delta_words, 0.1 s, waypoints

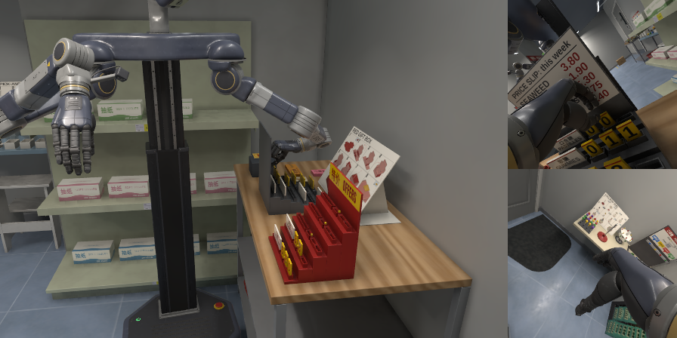R -363 285 818, 0 100 0, 25 0 -97, 96, tips 15 -12 123, 21 106 124, 4 106 125, -13 107 122, -28 104 102. L 69 550 1549, -58 81 -8, 80 59 11, 12, tips 14 -33 124, 24 -60 125, 6 -60 125, -10 -40 66, -21 -39 60. Base. Camera 700, 0 35 94, 100 -1 0

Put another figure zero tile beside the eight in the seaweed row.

R right 0 tipaway 0 L left 1 away 1 open 1t500500500i499500500m500500500l500500500 B500500499
